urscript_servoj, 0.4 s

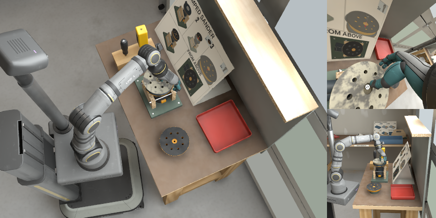R joints -24 4 13 85 -28 83 74, 422 179 182, -13 9 -99, 80 -58 -16, 49, tips 13 8 105, 18 70 105, 3 70 105. Torso joints 407. Base. Camera 290 -395 1586, 6 32 -95, 99 -16 1
servoj([-0.4197, 0.0728, 0.2187, 1.4856, -0.4827, 1.4418, 1.2933])
rq_move(100)
set_thumb([0.013, 0.008, 0.105])
set_index([0.018, 0.070, 0.105])
set_middle([0.003, 0.070, 0.105])
set_torso([0.407])
set_base([0.000, 0.000, 0.0000])

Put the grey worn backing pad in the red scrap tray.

servoj([-0.4188, 0.0731, 0.2181, 1.4876, -0.4822, 1.4394, 1.2924])
rq_move(156)
set_thumb([0.013, 0.018, 0.105])
set_index([0.018, 0.059, 0.105])
set_middle([0.003, 0.060, 0.105])
